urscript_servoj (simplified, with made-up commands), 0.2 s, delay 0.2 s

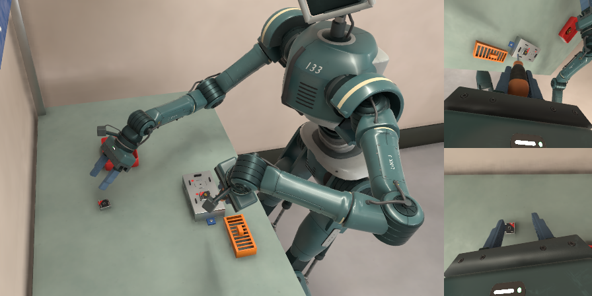R joints 49 7 -40 63 -161 57 20, 695 -72 79, 68 17 -71, 25 -97 1, 56. L joints 70 69 -64 108 -65 80 48, 417 232 227, -3 -57 -82, 21 -81 55, 29. Torso joints 410. Base. Camera 726 953 1000, -29 -72 -63, -94 34 4
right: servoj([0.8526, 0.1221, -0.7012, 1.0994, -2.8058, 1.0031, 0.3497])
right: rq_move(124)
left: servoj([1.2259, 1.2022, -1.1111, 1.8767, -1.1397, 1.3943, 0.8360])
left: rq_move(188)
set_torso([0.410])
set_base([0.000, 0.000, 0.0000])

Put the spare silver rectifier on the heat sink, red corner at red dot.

right: servoj([0.9331, 0.0949, -0.9589, 1.0027, -2.8614, 0.9704, 0.7094])
left: servoj([1.2264, 1.2023, -1.1104, 1.8762, -1.1381, 1.3948, 0.8360])
left: rq_move(255)
set_base([0.000, 0.000, 0.0001])
